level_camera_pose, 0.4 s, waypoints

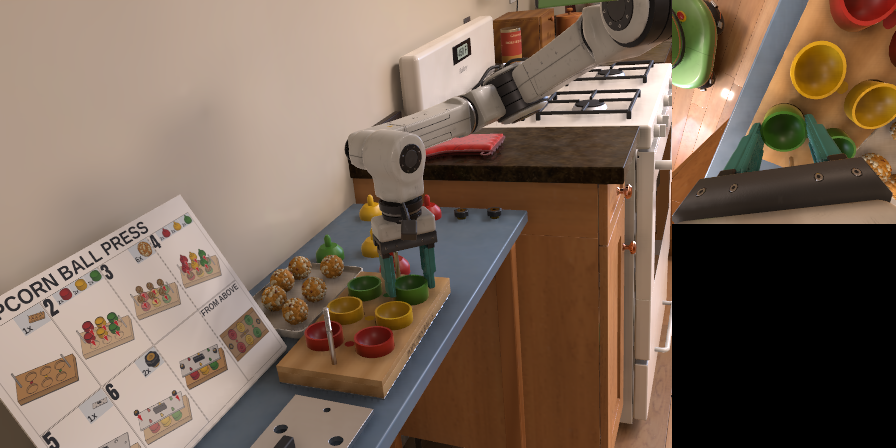R 49 540 1078, 0 100 0, -97 0 -23, 57. Base. Camera 598, -5 36 93, 99 14 0
R512635519500600500403500477057 B500500500

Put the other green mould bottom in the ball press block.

R512638519500600500403500477069
